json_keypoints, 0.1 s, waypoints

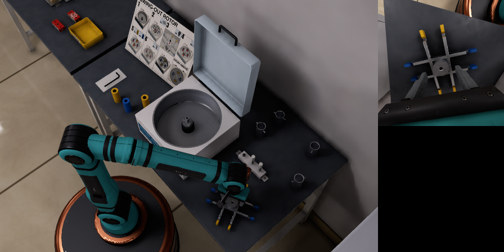R 387 -418 73, 0 0 -100, -35 94 0, 68. Base. Camera -119 -803 1709, 33 39 -86, 71 -70 -5
{"arm": {"points": [387.3, -418.3, 192.5, 402.8, -459.1, 72.4, 371.9, -376.8, 72.6]}, "base": [0.0, 0.0, 0.000]}

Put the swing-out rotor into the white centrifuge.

{"arm": {"points": [387.9, -418.3, 172.5, 402.6, -459.2, 52.3, 372.1, -376.7, 52.7]}}
